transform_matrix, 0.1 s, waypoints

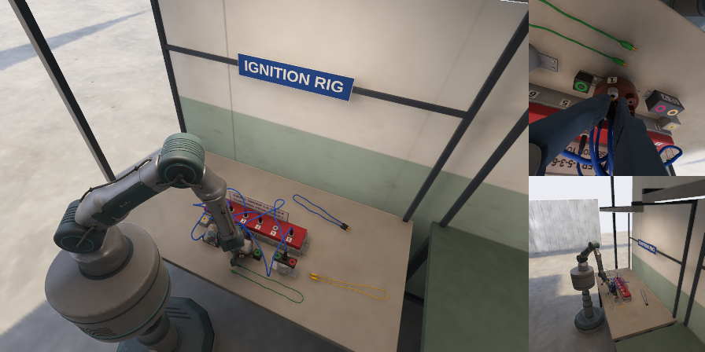R 204 -422 107, 42 0 -91, 22 97 11, 12. Base. Camera -422 -559 1179, 70 4 -71, 7 -100 2
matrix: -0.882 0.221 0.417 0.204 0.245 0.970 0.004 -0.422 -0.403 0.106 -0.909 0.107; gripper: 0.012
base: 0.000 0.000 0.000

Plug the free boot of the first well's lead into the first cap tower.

matrix: -0.882 0.222 0.416 0.203 0.245 0.969 0.003 -0.421 -0.402 0.105 -0.909 0.103; gripper: 0.000
